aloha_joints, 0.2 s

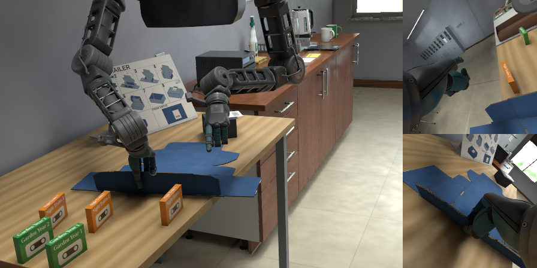R joints 42 6 -66 54 62 -103 -143, 423 -66 40, 3 -1 -100, -99 -12 -3, 0, tips 16 33 122, 21 46 124, 4 46 124, -12 43 119. L joints -14 12 -24 118 -31 -62 48, 450 169 144, 25 6 -97, -93 -24 -26, 0, tips 26 -84 87, 27 -143 97, 5 -40 64, -10 -37 58. Torso joints 518. Base. Camera 1740 527 644, -91 -28 -31, -27 96 -7
[-0.253, 0.218, -0.423, 2.068, -0.549, -1.083, 0.845, 0.00, 0.026, -0.084, 0.087, 0.027, -0.143, 0.097, 0.005, -0.040, 0.064, -0.010, -0.037, 0.058, 0.733, 0.101, -1.154, 0.934, 1.091, -1.793, -2.490, 0.00, 0.016, 0.033, 0.122, 0.021, 0.046, 0.124, 0.004, 0.046, 0.124, -0.012, 0.043, 0.119, 0.518, 0.000, 0.000, 0.000]

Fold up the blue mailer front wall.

[-0.253, 0.219, -0.423, 2.068, -0.548, -1.082, 0.846, 0.00, 0.026, -0.084, 0.088, 0.027, -0.143, 0.097, 0.005, -0.039, 0.064, -0.010, -0.037, 0.059, 0.739, 0.080, -1.160, 0.912, 1.086, -1.793, -2.500, 0.00, 0.017, 0.062, 0.109, 0.018, 0.024, 0.112, 0.005, 0.043, 0.122, -0.009, 0.034, 0.113, 0.517, 0.000, 0.000, -0.014]
